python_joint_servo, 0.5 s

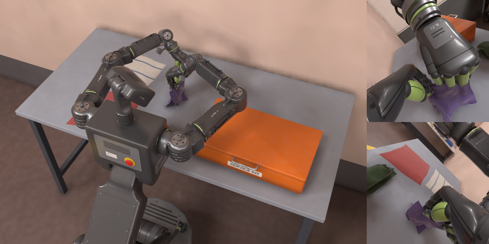R joints 99 26 -93 89 115 -57 -33, 478 16 147, 5 1 -100, -1 100 1, 0, tips 14 40 125, 19 52 126, 4 49 126, -13 48 122, -28 49 109. L joints 93 12 -86 46 124 -80 -55, 567 10 147, -14 -2 -99, 0 100 -2, 0, tips 16 -38 125, 23 -51 126, 5 -52 124, -13 -47 122, -28 -49 109. Torso joints 334. Base. Camera -876 -674 1562, 61 29 -74, 41 -91 -2
right.servo_j([1.722, 0.458, -1.619, 1.558, 2.000, -0.997, -0.579])
right.gripper.move(0.000)
right.move_thumb(0.014, 0.040, 0.125)
right.move_index(0.019, 0.052, 0.126)
right.move_middle(0.004, 0.049, 0.126)
right.move_ring(-0.013, 0.048, 0.122)
right.move_little(-0.028, 0.049, 0.109)
left.servo_j([1.624, 0.206, -1.495, 0.800, 2.169, -1.396, -0.958])
left.gripper.move(0.000)
left.move_thumb(0.016, -0.038, 0.125)
left.move_index(0.023, -0.051, 0.126)
left.move_middle(0.005, -0.052, 0.124)
left.move_ring(-0.013, -0.047, 0.122)
left.move_little(-0.028, -0.049, 0.109)
torso.move(0.334)
base.move(0.000, 0.000, 0.000)

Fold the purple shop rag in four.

right.servo_j([1.772, 0.527, -1.558, 1.567, 2.053, -1.100, -0.599])
right.move_thumb(0.018, 0.070, 0.112)
right.move_index(0.019, 0.037, 0.119)
right.move_middle(0.004, 0.040, 0.121)
left.servo_j([1.687, 0.111, -1.460, 0.704, 2.168, -1.452, -0.915])
left.move_thumb(0.018, -0.065, 0.113)
left.move_index(0.019, -0.035, 0.119)
left.move_middle(0.004, -0.048, 0.122)
left.move_ring(-0.013, -0.048, 0.122)
left.move_little(-0.028, -0.050, 0.109)
